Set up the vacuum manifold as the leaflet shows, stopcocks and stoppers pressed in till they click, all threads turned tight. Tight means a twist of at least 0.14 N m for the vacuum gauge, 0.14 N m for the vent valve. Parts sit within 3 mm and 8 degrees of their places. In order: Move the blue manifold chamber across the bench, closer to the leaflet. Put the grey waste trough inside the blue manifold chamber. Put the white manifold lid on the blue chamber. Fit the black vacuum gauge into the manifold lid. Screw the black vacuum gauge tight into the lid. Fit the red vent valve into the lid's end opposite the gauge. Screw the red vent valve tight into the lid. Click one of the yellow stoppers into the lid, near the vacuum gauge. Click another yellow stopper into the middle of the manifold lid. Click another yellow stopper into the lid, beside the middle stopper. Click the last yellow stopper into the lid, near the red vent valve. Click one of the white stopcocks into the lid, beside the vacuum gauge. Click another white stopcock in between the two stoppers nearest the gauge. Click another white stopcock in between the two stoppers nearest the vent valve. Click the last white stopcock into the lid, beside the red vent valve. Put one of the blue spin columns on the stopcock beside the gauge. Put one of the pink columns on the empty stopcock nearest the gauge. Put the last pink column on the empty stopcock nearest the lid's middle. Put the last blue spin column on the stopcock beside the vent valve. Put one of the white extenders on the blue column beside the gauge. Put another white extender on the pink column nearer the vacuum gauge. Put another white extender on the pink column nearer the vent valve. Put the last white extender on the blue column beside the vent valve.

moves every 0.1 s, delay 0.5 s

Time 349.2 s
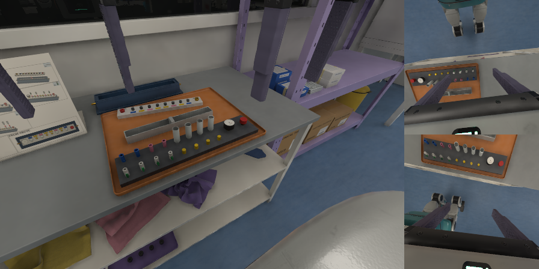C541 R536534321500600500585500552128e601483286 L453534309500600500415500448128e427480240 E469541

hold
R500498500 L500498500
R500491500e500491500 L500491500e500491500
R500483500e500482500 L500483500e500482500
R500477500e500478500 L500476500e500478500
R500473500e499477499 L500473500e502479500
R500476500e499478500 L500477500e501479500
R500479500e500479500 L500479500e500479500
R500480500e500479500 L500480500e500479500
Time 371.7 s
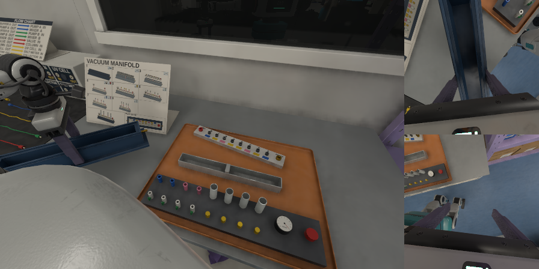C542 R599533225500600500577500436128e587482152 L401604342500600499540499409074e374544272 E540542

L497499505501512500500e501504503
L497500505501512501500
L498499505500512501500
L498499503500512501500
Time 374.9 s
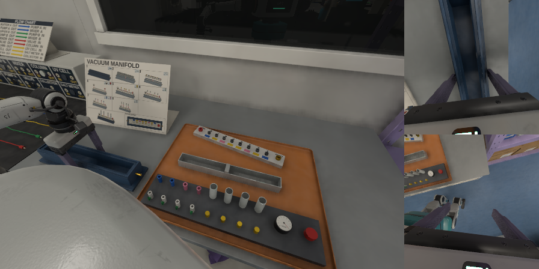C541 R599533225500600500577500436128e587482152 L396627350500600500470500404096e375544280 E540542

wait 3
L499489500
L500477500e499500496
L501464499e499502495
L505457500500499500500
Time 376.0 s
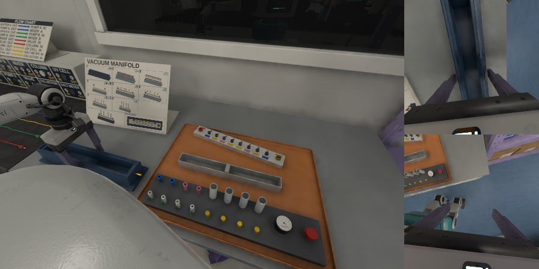C541 R599533225500600500577500436128e587482153 L395622351500600500470500404096e375544279 E540542

L545498497499482500460e506502521
L550499497499482499460
L551500496500481499500
L551500495500481499460
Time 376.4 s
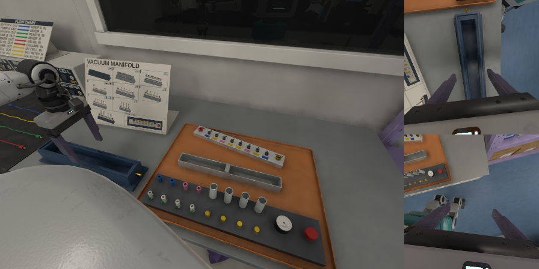C541 R599533225500600500577500436128e587482153 L403608350500600500477500403096e375542280 E540542

L551500495500481499464
L551500496500481500500
L552500496500482500500
L552500496500482499500
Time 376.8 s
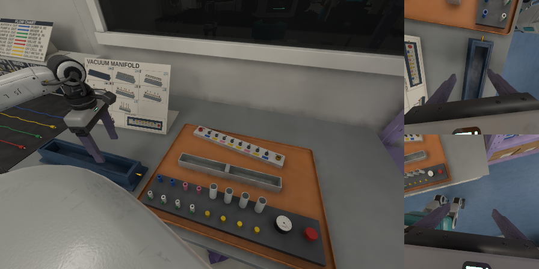C541 R599533225500600500577500436128e587482153 L422606349500600500503500400090e377542289 E540542

L551500496500481499500
L551500496500481499500
L552500496500481499500
L551500496500482499500e540492530
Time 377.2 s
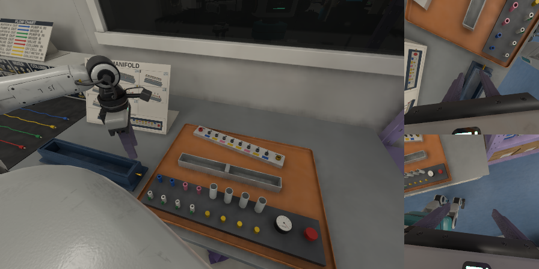C541 R599533225500600500577500436128e587482153 L444606347499600500531500405037e384539303 E540542

L551500496500482499500e542490528
L551500497500481499500
L551500496500481500500
L550500496501482500500
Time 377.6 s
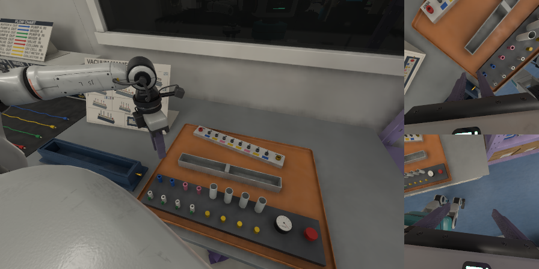C541 R599533225500600500577500436128e587482153 L467606346499600500556500417032e397536320 E540542

L547501496501482499500
L543503497500482499500
L538505497500484499500
L532509497500487499500
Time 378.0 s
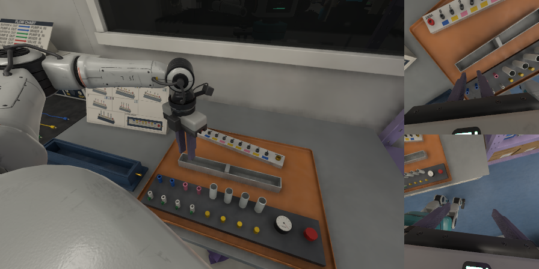C541 R599533225500600500577500436128e587482153 L489606344500600499576500436032e415533333 E540542

L523512498500493499500e522500502
L514514499e515502501
L507509500
hold
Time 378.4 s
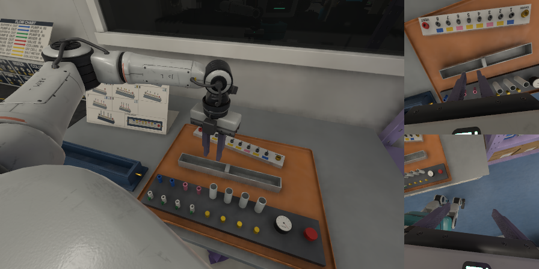C541 R599533225500600500577500436128e587482153 L510607343499600500591500459032e436532340 E540542

hold
hold
L500508500
L500517500
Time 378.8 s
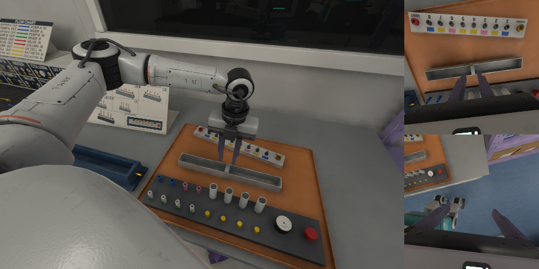C541 R599533225500600500577500436128e587482153 L520612342500600499595500470032e446533341 E540542

L500525500
L500527500
L500524500
L500516500
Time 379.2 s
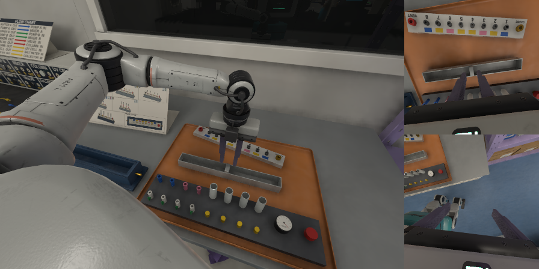C541 R599533225500600500577500436128e587482153 L521612342500600499595500470032e447533341 E540542

L500508500
hold
hold
L500499500500500500468
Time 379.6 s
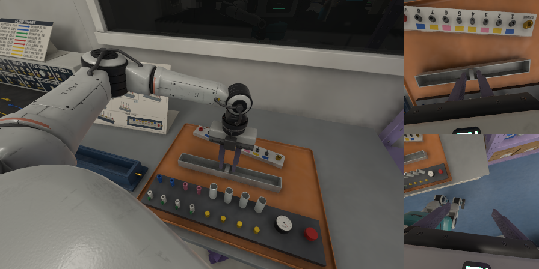C541 R599533225500600500577500436128e587482153 L521622342500600499595500470032e448538341 E540542

hold
hold
hold
hold
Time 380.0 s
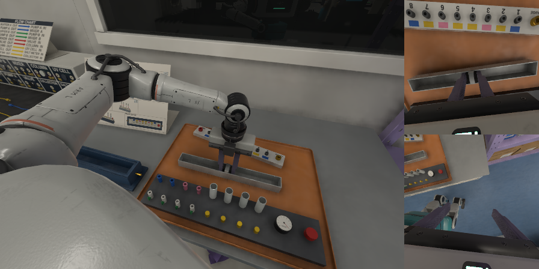C541 R599533225500600500577500436128e587482153 L521627342500600499595500470032e448540341 E540542

hold
hold
hold
L500489500
L498476500
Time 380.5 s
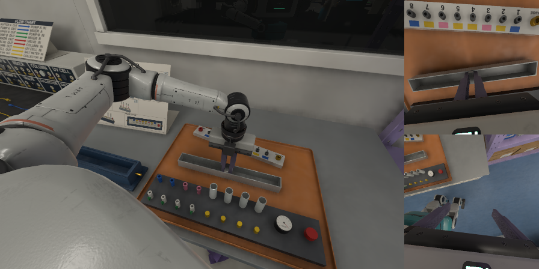C541 R599533225500600500577500436128e587482153 L521626342500600499595500470013e448540341 E540542

L488467503
L475465505
L461472507
L451482509
L446490510e449495486
L446493510500499501500
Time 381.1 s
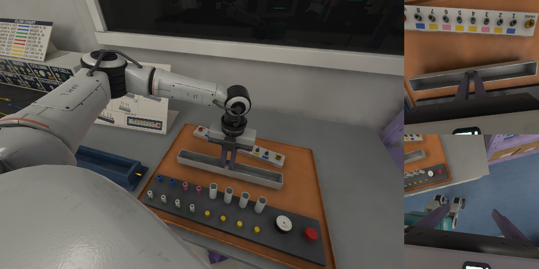C541 R599533225500600500577500436128e587482153 L520620342500600500595500470013e447538341 E540542

L446494510
L445494510
L445494510
L446493510
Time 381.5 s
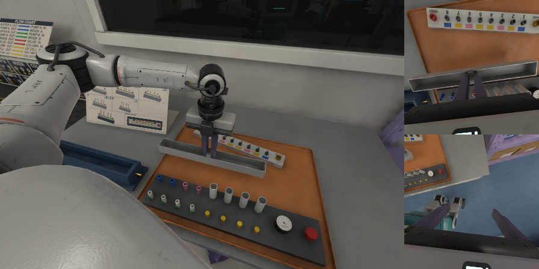C541 R599533225500600500577500436128e587482153 L502609346501600500595499470013e430534338 E540542

L446493510
L446494510
L445494510
L445494510
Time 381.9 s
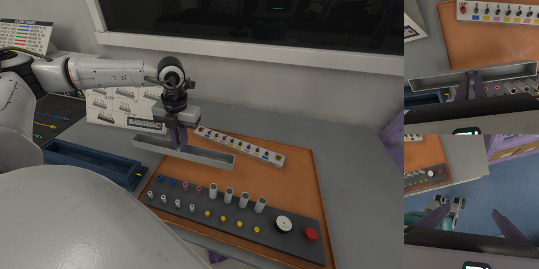C541 R599533225500600500577500436128e587482152 L478607349501600500596499470013e409534329 E540542

L445493509e480509470
L445493507e482510471
L445494503e484508471
L445494498e485508469
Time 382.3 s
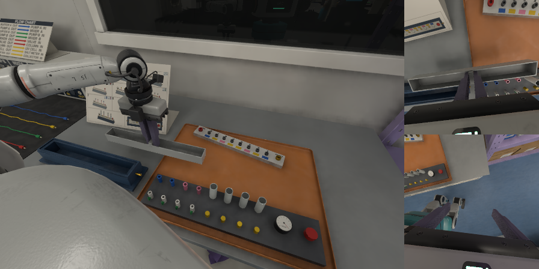C541 R599533225500600500577500436128e587482152 L454604354501600500595499470013e392537315 E540542

L445494493
L447495490
L448501489
L453507489e493507473
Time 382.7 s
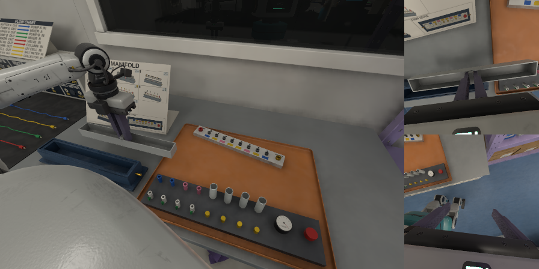C541 R599533225500600500577500436128e587482152 L430601357501600500596499470013e383541301 E540542

L469513493
L485517497
L495511499
hold
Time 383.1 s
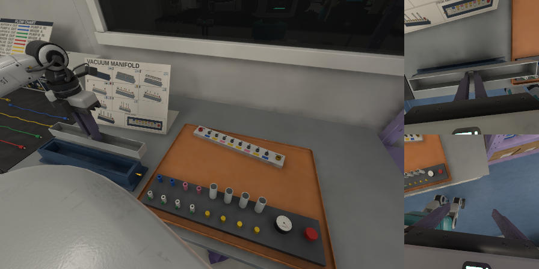C541 R599533225500600500577500436128e587482153 L407599353501600500595499470013e377544287 E540542

L501500500
hold
L501501500
L501507500
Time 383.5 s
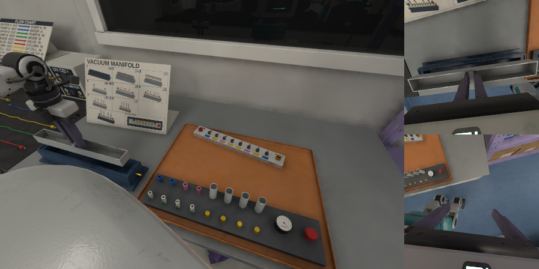C541 R599533225500600500577500436128e587482152 L395605350500600499596500471013e375545279 E540542

L501514500
L500514500
L500512500
L500511500
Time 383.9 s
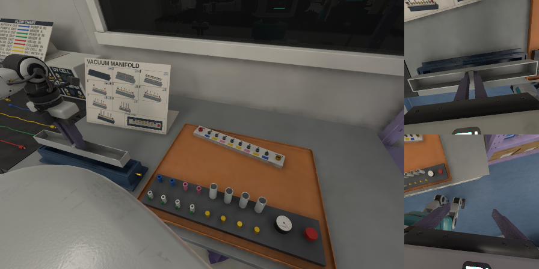C541 R599533225500600500577500436128e587482152 L395606350500600500596500471013e375545279 E540542

L500510500
hold
L500501500
hold
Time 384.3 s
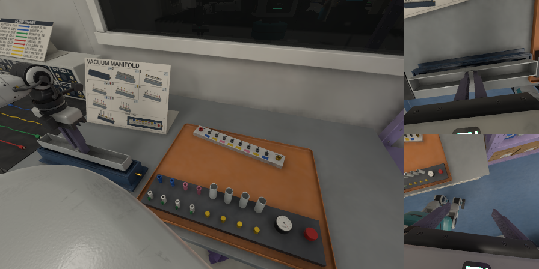C541 R599533225500600500577500436128e587482152 L395611350500600499596500471013e375545279 E540542

hold
L500506500e500503499
L500512500e501506501
L500516500
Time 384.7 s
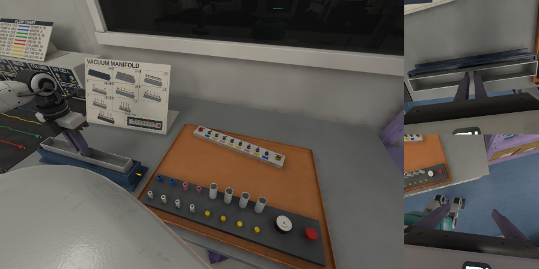C541 R599533225500600500577500436128e587482153 L395614350500600500596500471013e375545279 E540542

L500516500
L500514500
L500511500
L500506499
L500502500
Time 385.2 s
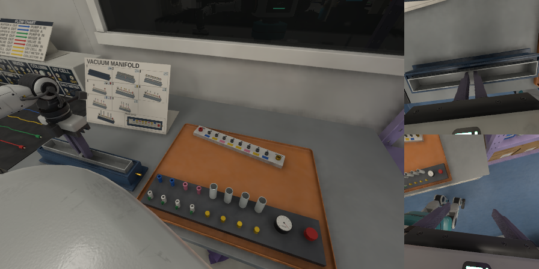C541 R599533225500600500577500436128e587482153 L395618351500600500596500471013e375547279 E540542

hold
hold
L500501500500500500513
hold
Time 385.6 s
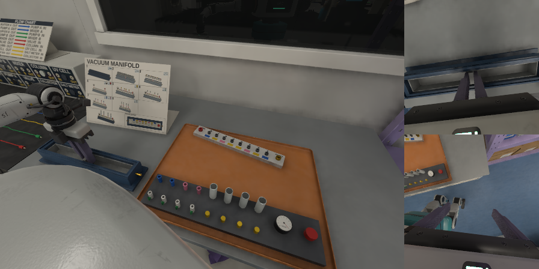C541 R599533225500600500577500436128e587482153 L395624350500600499596500471013e375547279 E540542

hold
hold
hold
hold
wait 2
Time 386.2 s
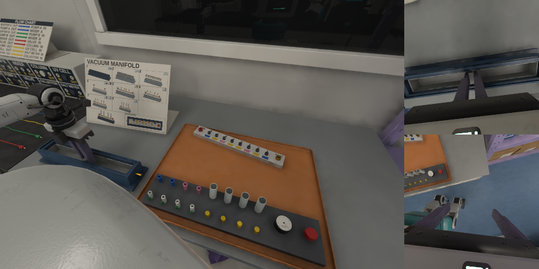C541 R599533225500600500577500436128e587482153 L395624351500600499596500471013e375547279 E540542

L500489500
L501476500
L506465501e500499501
L514461503500501500500e501498506
L523470505500506500500e502497511
L531484505500513500500e504496517
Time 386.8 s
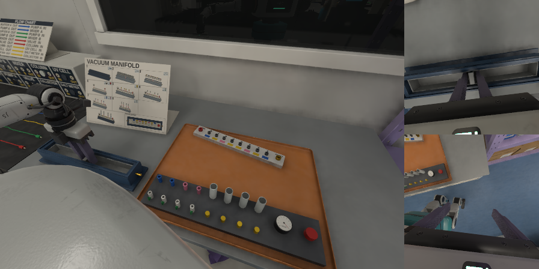C541 R599533225500600500577500436128e587482153 L395624350500600499596500471026e375547279 E540542

L539493507499517500500e506496523
L544496508499518500540e508496527
L547498509500519500540
L549499509500519500540
